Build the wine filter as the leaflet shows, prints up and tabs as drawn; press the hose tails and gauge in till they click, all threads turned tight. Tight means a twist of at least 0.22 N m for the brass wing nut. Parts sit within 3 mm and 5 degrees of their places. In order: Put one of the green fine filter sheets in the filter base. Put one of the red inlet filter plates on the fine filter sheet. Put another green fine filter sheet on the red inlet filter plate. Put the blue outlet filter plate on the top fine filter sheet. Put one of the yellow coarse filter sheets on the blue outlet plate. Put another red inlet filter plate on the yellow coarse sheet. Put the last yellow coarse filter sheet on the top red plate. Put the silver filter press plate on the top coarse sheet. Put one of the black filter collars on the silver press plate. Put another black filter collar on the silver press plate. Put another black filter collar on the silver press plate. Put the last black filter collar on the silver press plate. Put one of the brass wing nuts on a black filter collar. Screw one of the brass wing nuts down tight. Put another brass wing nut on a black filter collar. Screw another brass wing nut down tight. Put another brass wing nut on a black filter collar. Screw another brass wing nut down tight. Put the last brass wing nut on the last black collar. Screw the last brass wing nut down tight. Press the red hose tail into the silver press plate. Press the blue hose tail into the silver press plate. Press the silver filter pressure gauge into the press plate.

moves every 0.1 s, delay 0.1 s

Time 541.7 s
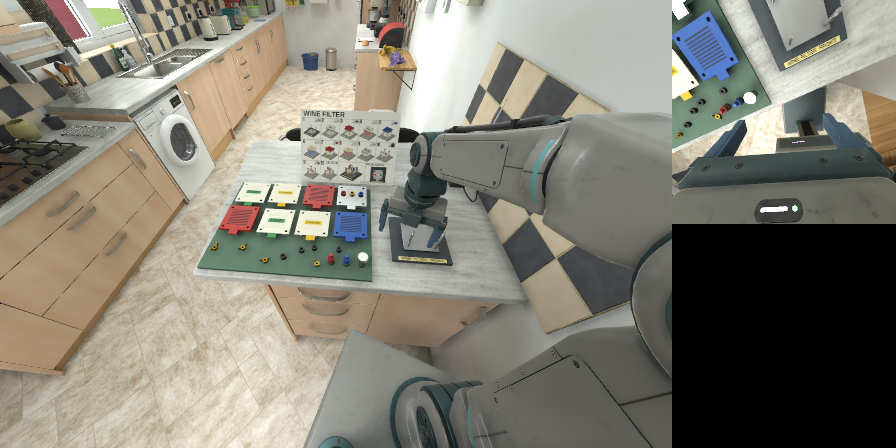C549 R544611337500600500591500459110e549519256

hold
B500500502
B500500506
B500500512
B500500520
B500500527
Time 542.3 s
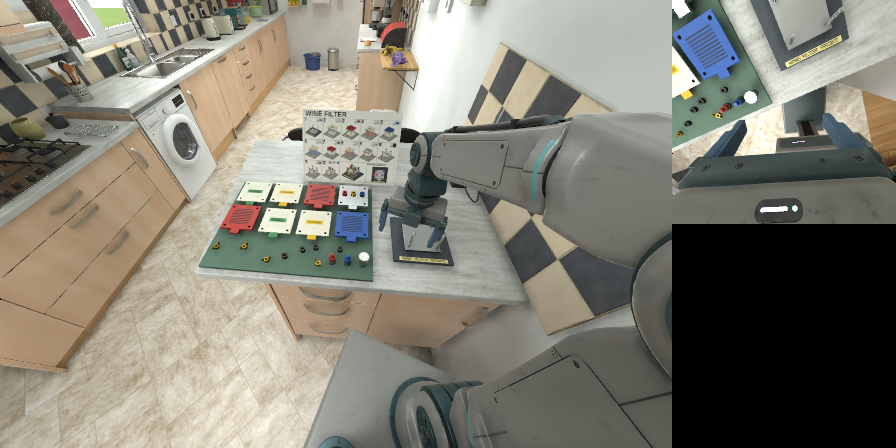C549 R544611337500600500591500459110e549519256

B500500533
R499500500 B500500538
B500500544
B500500550
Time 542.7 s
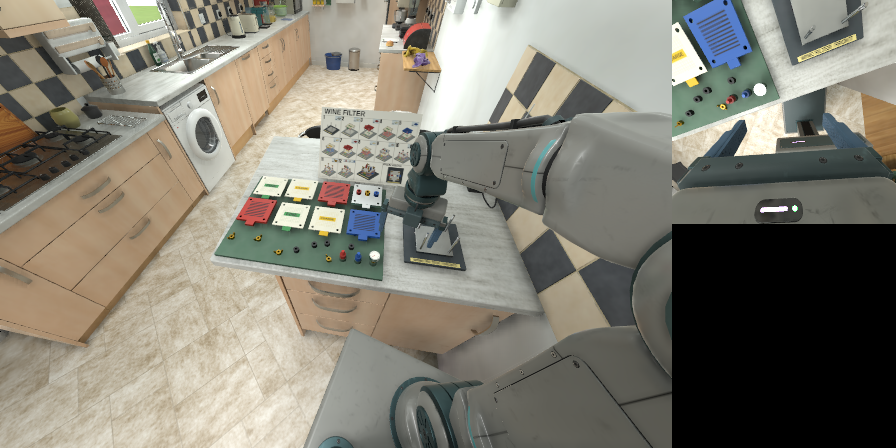C549 R543611337500600500591500459110e548519256

B500500556
B500500560
B500500565
B500500570
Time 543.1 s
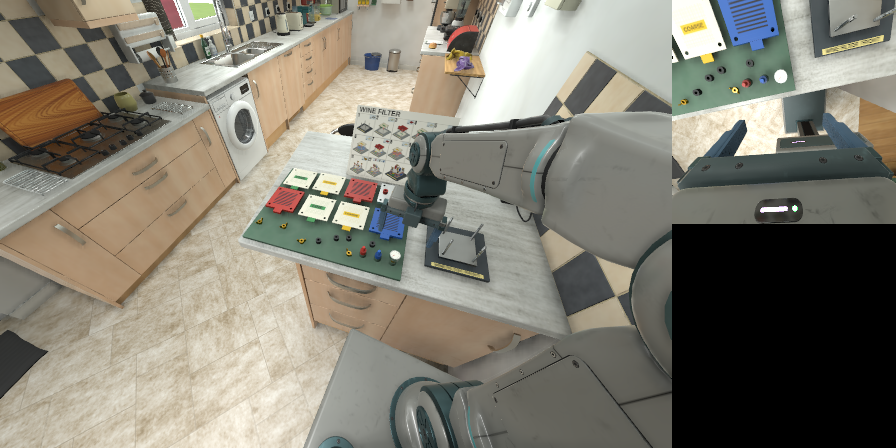C549 R543611337500600500591500459110e548519257

B500500574
B500500578
B500500581
R499500500 B500500585
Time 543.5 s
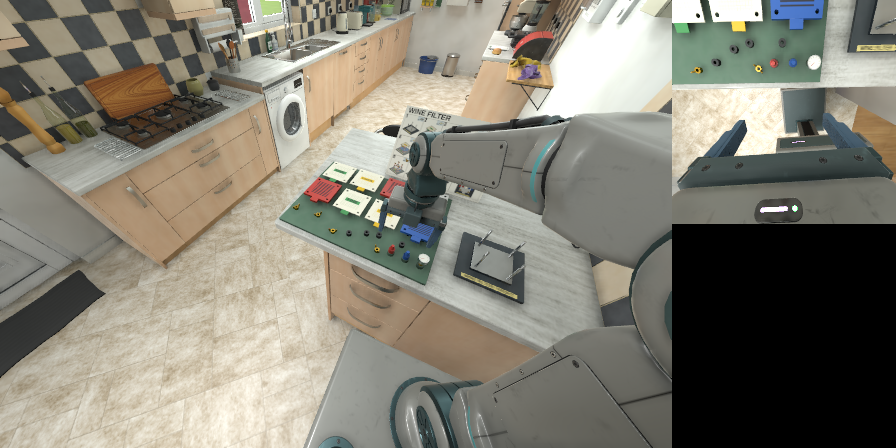C549 R543611337500600500591500459110e548519257

B500500588
B500500591
B500500592
B500500593
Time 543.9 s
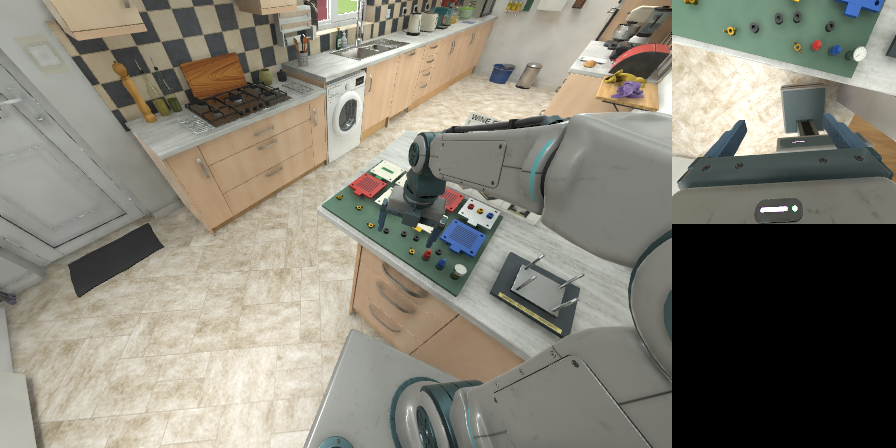C549 R543611337500600500591500459110e548519257

B500500594
B500500595
B500500594
B500500594
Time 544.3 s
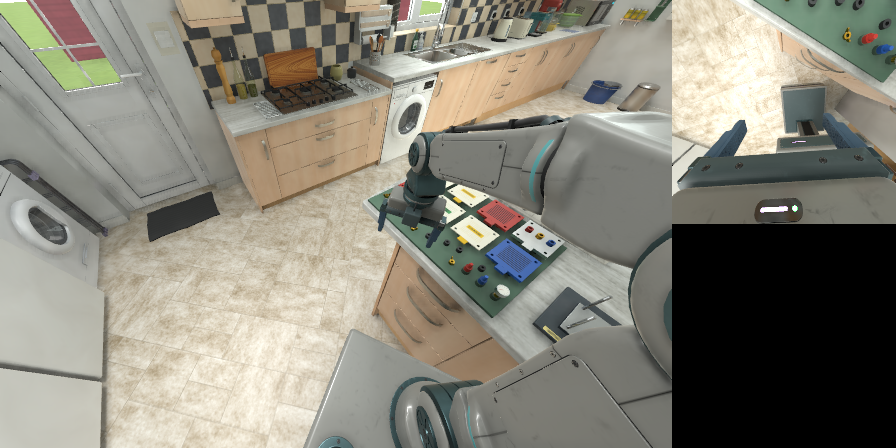C549 R543611337500600500591500459110e548519257

B500500593
B500500592
B500500589
B500500586
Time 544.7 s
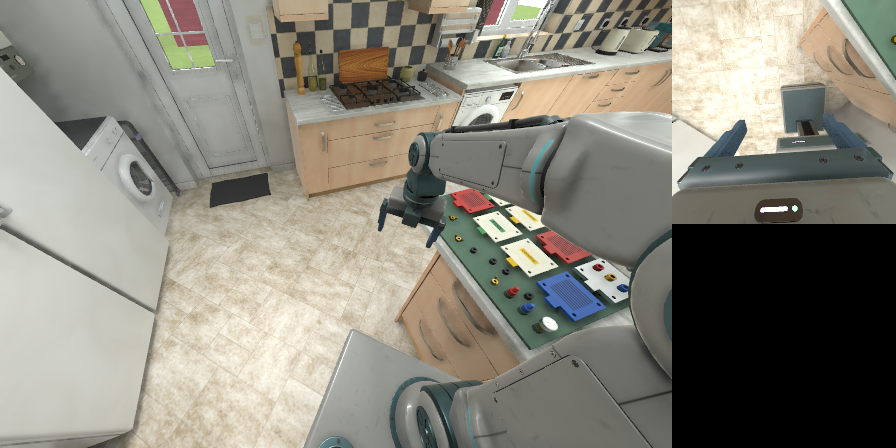C549 R543611337500600500591500459110e548519257

B500500584
B500500581
B500500577
B500500572
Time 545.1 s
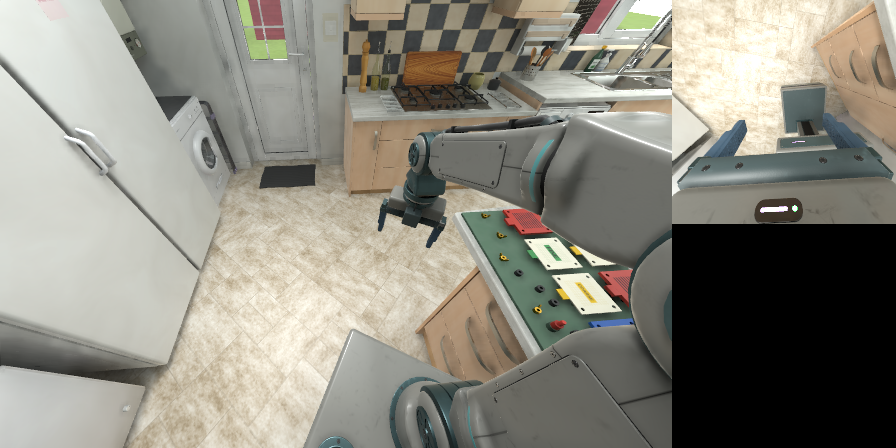C549 R543611337500600500591500459110e548519257

B500500568
R501500500 B500500564
B500500559
B500500553
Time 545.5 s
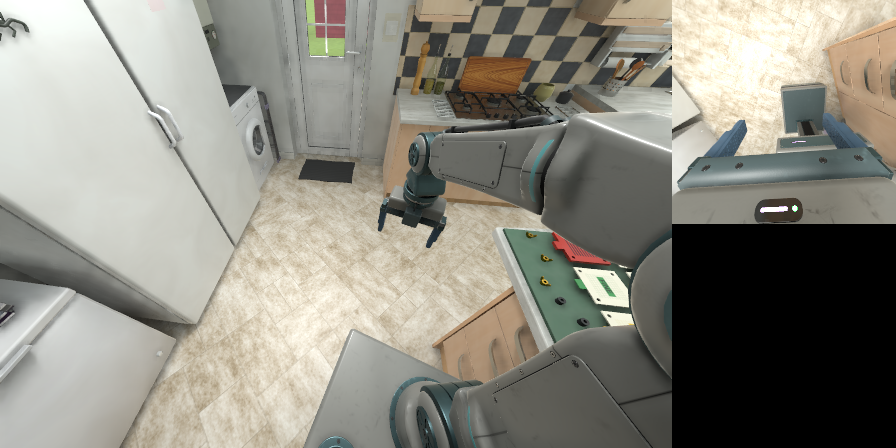C549 R543611337500600500591500459110e548519257

B500500547
B500500541
B500500535
B500500529
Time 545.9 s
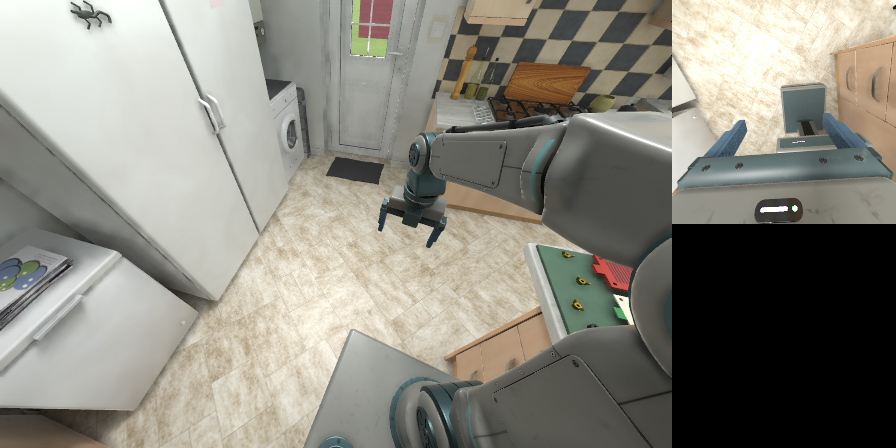C549 R543611337500600500591500459110e549519257

R501500500 B500500522
B500500516
B500500510
B502500504
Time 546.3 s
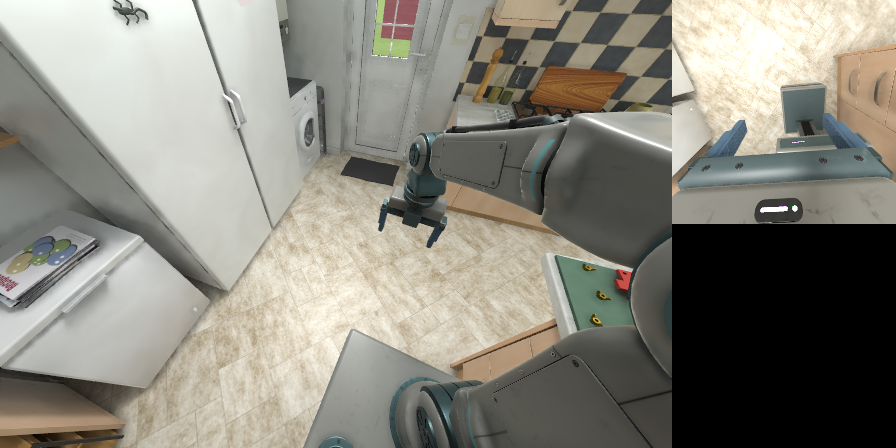C549 R543611337500600500591500459110e549519257

B510500500
R501500500 B524500499
B540500500
B553500500
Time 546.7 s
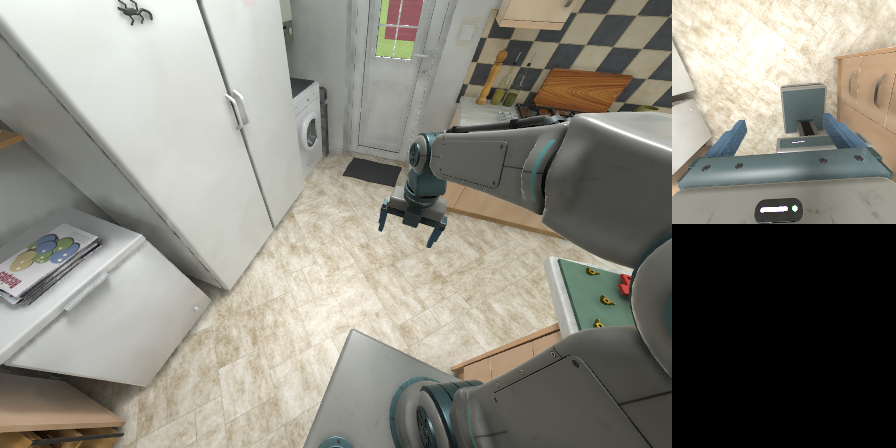C549 R544611337500600501591500459110e550519259

B561500500
B564500500
B562500500
B556500500
